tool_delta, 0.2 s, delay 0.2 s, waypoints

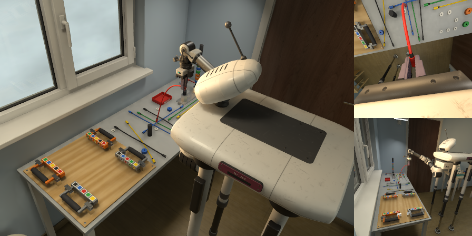R 95 768 1331, 0 100 -1, 59 1 81, 12. Base. Camera 1155, 4 60 80, 100 -7 0

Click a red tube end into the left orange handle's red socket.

R501500500500500500488 B501507500
